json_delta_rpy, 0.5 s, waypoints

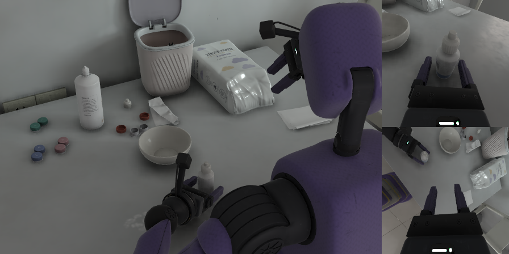R 358 -78 288, 49 34 -80, 86 -33 39, 35. L 397 51 32, 52 -82 -25, -85 -53 -1, 54. Camera -421 502 866, 72 -37 -59, -46 -89 0

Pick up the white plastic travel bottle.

{"right": {"position": {"x": -0.3, "y": 0.4, "z": 0.1}, "rotation": {"roll": 0.0, "pitch": -0.1, "yaw": -0.2}}, "left": {"position": {"x": 0.2, "y": 0.1, "z": 0.1}, "rotation": {"roll": -0.7, "pitch": 0.2, "yaw": 0.1}, "grip": 0.57}}
